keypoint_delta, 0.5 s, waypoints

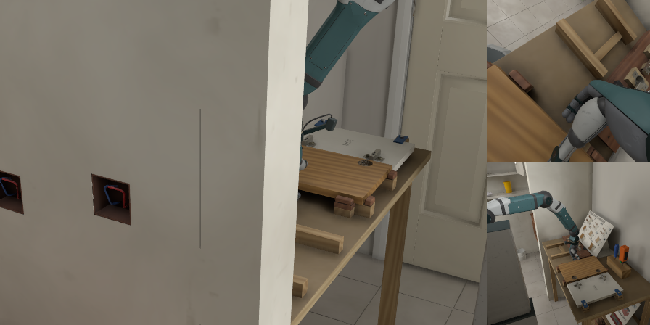R 136 793 1603, 24 80 55, -32 60 -73, 62, tips 9 -26 116, 18 52 121, 4 50 122. Base. Camera 825, 1 41 91, 100 -2 0

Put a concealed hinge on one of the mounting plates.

R492445497516497497504502495t500499499i500499501m500500500 B500500500
